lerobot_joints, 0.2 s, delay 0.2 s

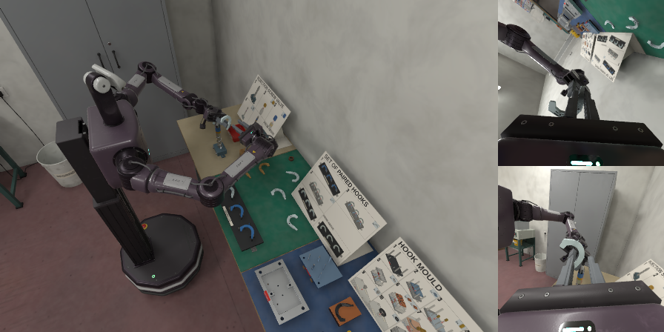R joints 83 39 -79 68 -43 77 -145, 557 -47 346, -34 94 0, 91 33 27, 26. L joints 95 60 -115 115 18 17 115, 524 13 309, 34 -94 0, 80 29 -53, 11. Torso joints 703. Base. Camera 205 -1024 1207, 26 62 -74, 92 -39 0
{"right_j1.pos": 82.9, "right_j2.pos": 38.7, "right_j3.pos": -78.7, "right_j4.pos": 68.5, "right_j5.pos": -42.6, "right_j6.pos": 77.5, "right_j7.pos": -144.6, "right_grip.pos": 24, "left_j1.pos": 95.4, "left_j2.pos": 60.4, "left_j3.pos": -115.0, "left_j4.pos": 115.0, "left_j5.pos": 17.8, "left_j6.pos": 16.9, "left_j7.pos": 115.2, "left_grip.pos": 10, "t1.pos": 703.0, "forward.pos": 0.0, "left.pos": 0.0, "turn_left.pos": 0.0}

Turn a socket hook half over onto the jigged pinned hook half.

{"right_j1.pos": 82.4, "right_j2.pos": 38.5, "right_j3.pos": -77.8, "right_j4.pos": 69.2, "right_j5.pos": -42.5, "right_j6.pos": 76.5, "right_j7.pos": -144.2, "right_grip.pos": 24, "left_j1.pos": 95.4, "left_j2.pos": 60.4, "left_j3.pos": -115.0, "left_j4.pos": 115.0, "left_j5.pos": 17.8, "left_j6.pos": 16.9, "left_j7.pos": 115.3, "left_grip.pos": 0, "t1.pos": 703.0, "forward.pos": 0.0, "left.pos": 0.0, "turn_left.pos": 0.0}
